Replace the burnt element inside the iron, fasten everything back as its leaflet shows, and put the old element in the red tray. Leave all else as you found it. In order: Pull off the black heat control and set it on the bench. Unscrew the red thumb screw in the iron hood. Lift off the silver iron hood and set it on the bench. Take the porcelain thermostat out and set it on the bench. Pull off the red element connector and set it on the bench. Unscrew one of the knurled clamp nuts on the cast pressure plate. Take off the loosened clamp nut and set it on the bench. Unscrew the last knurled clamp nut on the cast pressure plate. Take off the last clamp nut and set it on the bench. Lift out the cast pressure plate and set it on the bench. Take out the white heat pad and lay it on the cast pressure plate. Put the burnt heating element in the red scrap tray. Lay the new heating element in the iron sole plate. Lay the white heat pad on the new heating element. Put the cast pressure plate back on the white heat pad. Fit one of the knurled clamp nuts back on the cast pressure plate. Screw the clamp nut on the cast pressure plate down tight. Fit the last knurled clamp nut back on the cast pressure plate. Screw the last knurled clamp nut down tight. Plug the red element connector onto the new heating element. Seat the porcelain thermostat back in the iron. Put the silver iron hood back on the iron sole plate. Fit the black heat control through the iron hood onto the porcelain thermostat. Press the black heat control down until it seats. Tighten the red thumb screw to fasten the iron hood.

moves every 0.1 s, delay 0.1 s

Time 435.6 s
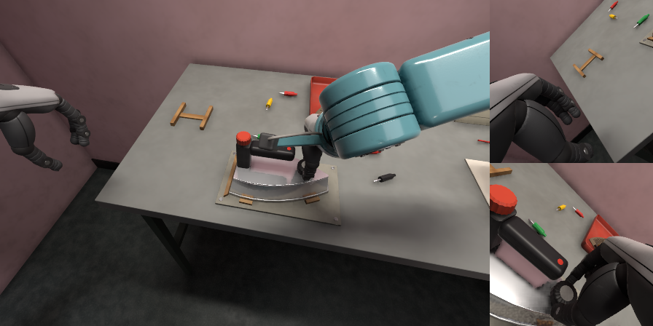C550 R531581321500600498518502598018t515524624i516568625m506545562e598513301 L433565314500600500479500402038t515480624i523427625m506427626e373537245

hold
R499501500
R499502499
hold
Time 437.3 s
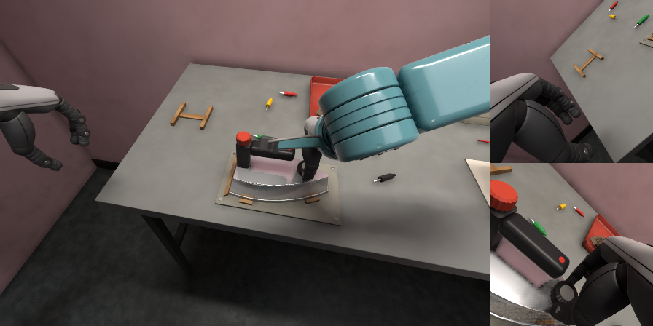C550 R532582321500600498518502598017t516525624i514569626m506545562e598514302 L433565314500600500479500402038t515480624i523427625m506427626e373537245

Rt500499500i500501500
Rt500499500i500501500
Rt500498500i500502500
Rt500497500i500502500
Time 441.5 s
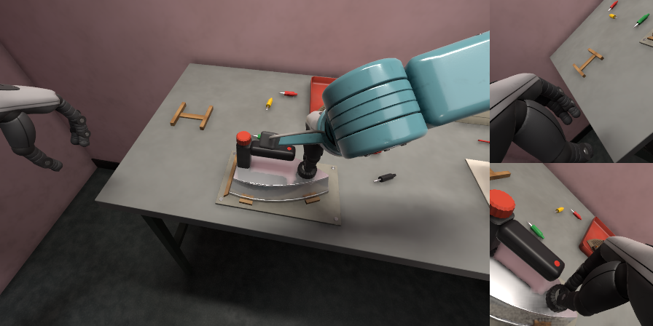C550 R532579321500600500518500598000t514539625i517549625m506543568e598513301 L433565314500600500479500402038t515480624i523427625m506427626e373537245

Rt501504500i500502501m500500503
Rt501504499m500500504
R500502500t501511497i501494498m500500504
Rt502515495i502487496m500500499
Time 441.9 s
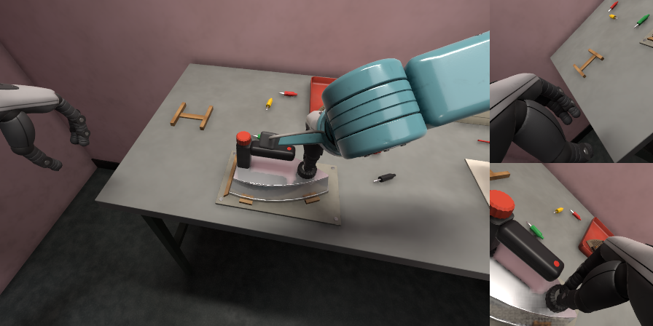C550 R532579321500600500518500598000t514540625i517552626m506543571e598513301 L433565314500600500479500402038t515480624i523427625m506427626e373537245

Rt502516495i502487495m500500497
R501501500t502511496i501492497m500500498
R502500500t502498498i499506500m500500502
R501496500500492500500t501487499i497520502m500500505
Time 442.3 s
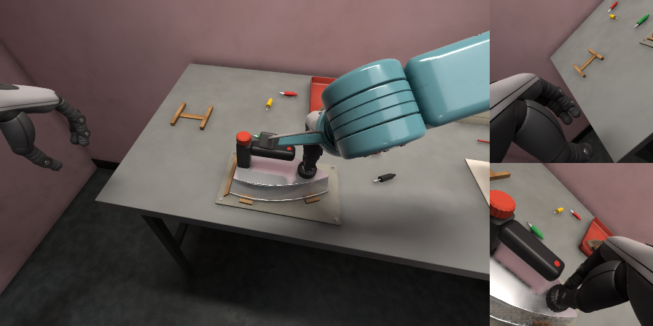C550 R532579321500600500518500598000t514540625i517549625m506544569e598513301 L433565314500600500479500402038t515480624i523427625m506427626e373537245

R500491501500482500500t501484499i498520500
R499483503500469500500
R497478506500457500500t500493500e537500472
R491478514500452500500
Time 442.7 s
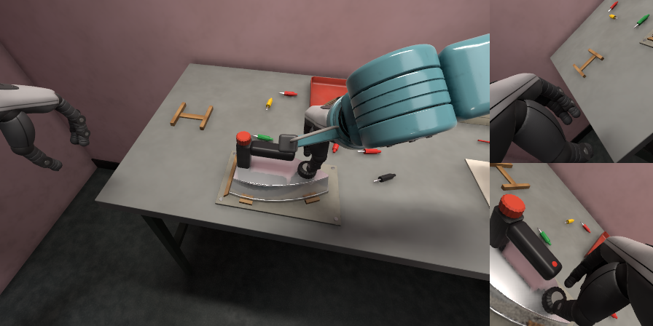C550 R531575321501600499485501599016t515525624i515569625m506544574e610513294 L433565314500600500479500402038t515480624i523427625m506427626e373537245

R484481525500452501500
R477486534500455501500
R472490542500458501500
R469492543500460501500
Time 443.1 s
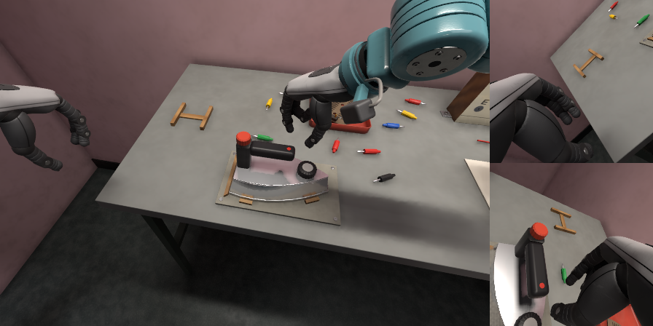C550 R524567332501600500426501568018t515524624i515570625m506544574e609516295 L433566314500600500479500402038t515480624i523427625m506427626e373537245

R472493530501457501500e467528530
R478494514501452501500e466534528
R484495501500449501500
R485494492501447501500
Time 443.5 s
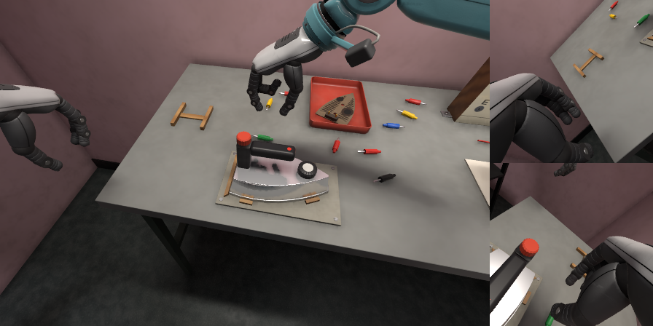C550 R513564343501600500400501509018t515524624i515570625m506544574e594527306 L433565314499600500479500402038t515480624i523427625m506427626e373537245

R486493486501446500500
R488493483501445500500e451499514
R489493482500445500500e447491510
R489493481500446499500e445489506
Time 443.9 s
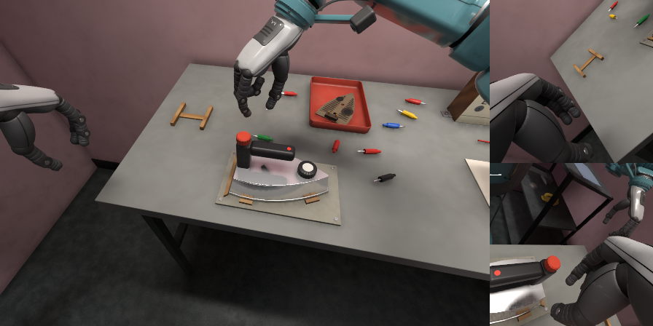C550 R508561337499600500423499436018t515524624i515570625m506544574e574527312 L433565314499600500479500402038t515480624i523427625m506427626e373537245

R489493481501446499500e444489502
R490493482501447499500e448483496
R491493484501454499500e457471491
R493495487501464499500e467463487
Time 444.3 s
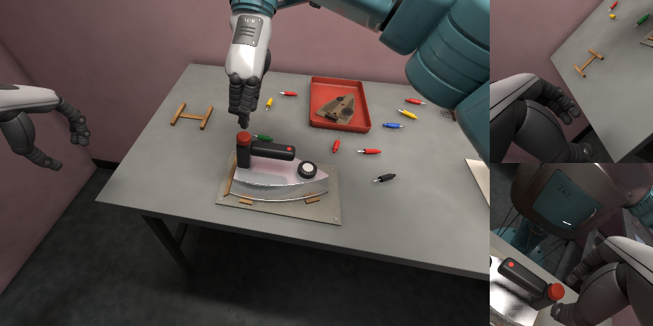C550 R503559329499600499490499401018t515524624i515570625m506544574e554520310 L433566314499600500479500402038t515480624i523427625m506427626e373537245

R497497494501479499500e480474490
R500499499
hold
hold
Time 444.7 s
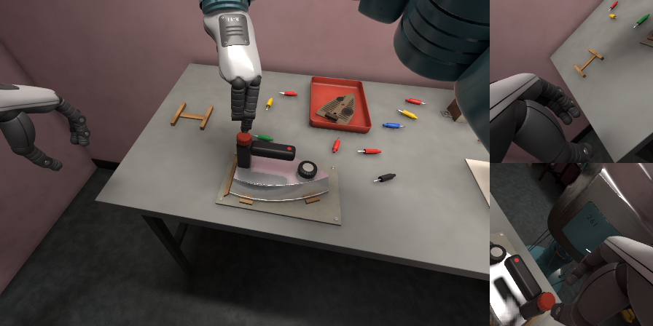C550 R502557326500600500516500401018t515524624i515570625m506544574e549513308 L433565314500600500479500402038t515480624i523427625m506427626e373537245

hold
R500509500
R501519499
R501524499
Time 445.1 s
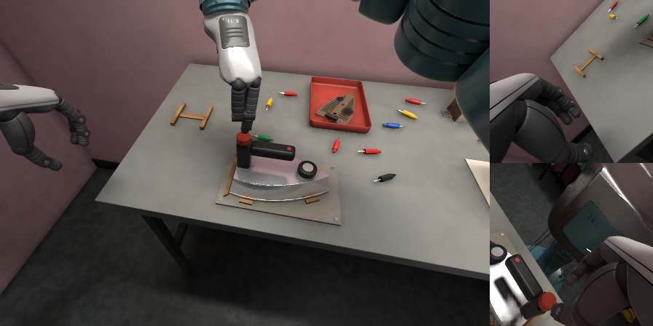C550 R502560326500600500516500401018t515524624i515570625m506544574e550515309 L433565314500600500479500402038t515480624i523427625m506427626e373537245

R501523500
R500514500
R500505500
hold
